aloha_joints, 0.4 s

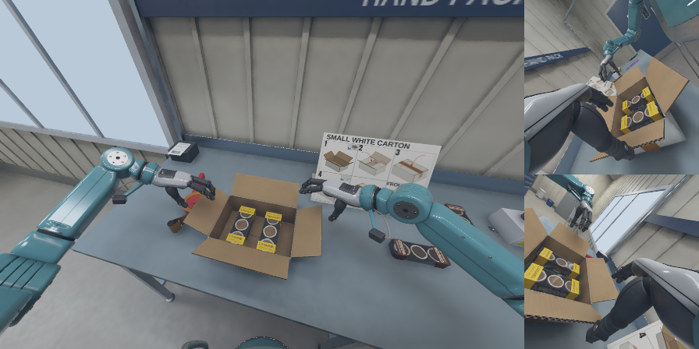R joints 23 52 -28 119 65 -44 -9, 459 -168 195, 27 30 -91, 61 68 40, 96, tips 15 -12 122, 21 106 124, 4 106 125. L joints 42 40 -26 82 104 -82 -68, 476 202 193, 2 -38 -93, -6 92 -38, 85, tips 15 3 125, 22 -97 126, 4 -96 126. Torso joints 406. Base. Head 0 42. Camera 122 0 619, 74 0 -67, 0 -100 0
[0.730, 0.694, -0.460, 1.437, 1.809, -1.435, -1.181, 0.88, 0.015, 0.003, 0.125, 0.022, -0.097, 0.126, 0.004, -0.096, 0.126, 0.405, 0.907, -0.489, 2.085, 1.143, -0.761, -0.165, 1.00, 0.015, -0.012, 0.122, 0.021, 0.106, 0.124, 0.004, 0.106, 0.125, 0.406, 0.000, 0.000, 0.000, 0.000, 0.733]

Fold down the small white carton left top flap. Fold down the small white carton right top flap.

[0.671, 0.652, -0.479, 1.424, 1.767, -1.380, -1.230, 1.00, 0.015, 0.012, 0.123, 0.022, -0.106, 0.124, 0.004, -0.106, 0.126, 0.380, 0.825, -0.546, 2.015, 1.063, -0.713, -0.201, 1.00, 0.015, -0.012, 0.122, 0.021, 0.105, 0.125, 0.004, 0.106, 0.125, 0.406, 0.000, 0.000, 0.000, 0.000, 0.733]
